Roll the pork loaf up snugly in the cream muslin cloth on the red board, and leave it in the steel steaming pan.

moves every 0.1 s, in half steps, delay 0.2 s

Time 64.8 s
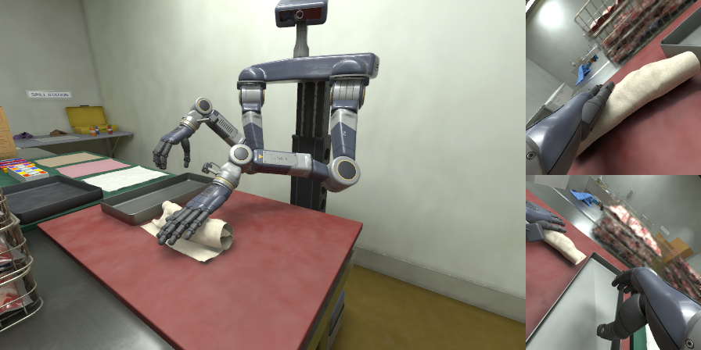C518 R425553446490598485444482419076t515501624i521592625m504592625r487592621l472594607e492563491 L459582379488596476557526578029t556396574i527357597m504347602r482356598l460377585e558554420

L493516486
L498516493
hold
Lt501501501
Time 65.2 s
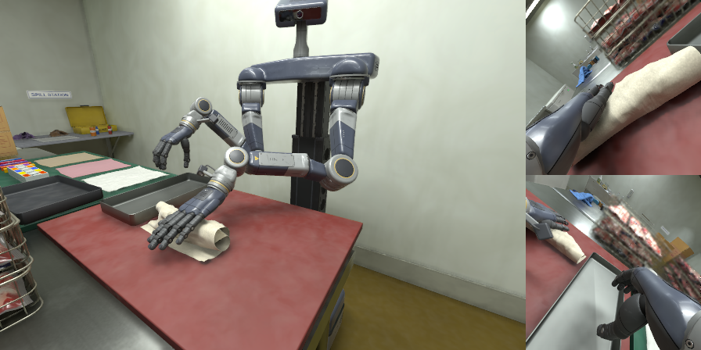C518 R425553446490598485444482419076t515501624i521592625m504592625r487592621l472594607e492563491 L456582375487596475556528578029t554396575i527357597m504347602r482356598l460377585e556552418

hold
L505512504t502501501
L501512498
L495512488
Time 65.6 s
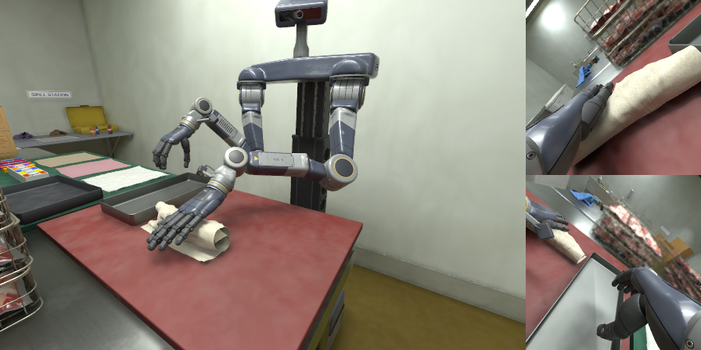C518 R425553446490598485444482419076t515501624i521592625m504592625r487592621l472594607e492563491 L456582375487596475556528578029t555396575i527357597m504347602r482356598l460377585e556552418

L488514477t501501501
L483514470
L482516469t501501500
L482518469t501500500
